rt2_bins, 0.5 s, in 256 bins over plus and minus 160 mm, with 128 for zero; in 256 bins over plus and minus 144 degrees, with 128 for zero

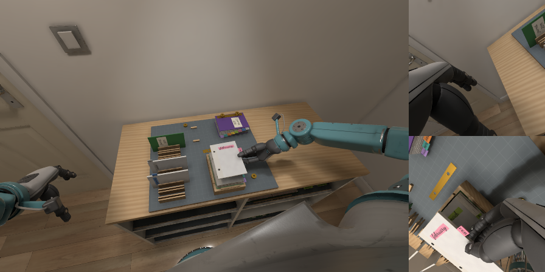R 372 -288 138, 22 97 -6, -1 -6 -100, 0, tips 15 39 124, 24 55 125, 6 54 125. L 400 237 236, 0 0 -100, -100 0 0, 96, tips 15 12 123, 21 -106 124, 4 -106 125. Base. Head -23 50. Camera 117 -30 664, 59 -25 -77, -39 -92 0

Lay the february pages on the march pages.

0 128 129 116 125 128 128 255 127 128 128 128 127 128 128 128 128 128 128 128 128 128 128 0 128 128 128 128 128 128 128 128 128 128 128 128 128 128
